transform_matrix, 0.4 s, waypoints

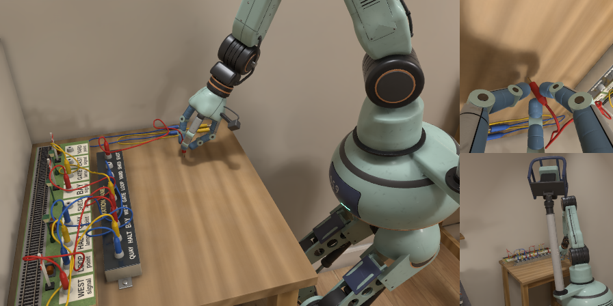R 397 -151 46, 52 -1 -85, 85 0 52, 14, tips 0 -17 147, 12 6 149, -13 6 149. Base. Camera 557 744 612, -24 -80 -55, -96 29 0
matrix: 0.002 0.853 0.522 0.397 1.000 0.001 -0.005 -0.151 -0.005 0.522 -0.853 0.046; gripper: 0.014; thumb: 0.000 -0.017 0.147; index: 0.012 0.006 0.149; middle: -0.013 0.006 0.149
base: 0.000 0.000 0.000

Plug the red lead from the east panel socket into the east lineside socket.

matrix: 0.002 0.853 0.522 0.397 1.000 0.001 -0.006 -0.151 -0.006 0.522 -0.853 0.046; gripper: 0.000; index: -0.001 0.000 0.140; middle: 0.001 0.000 0.140
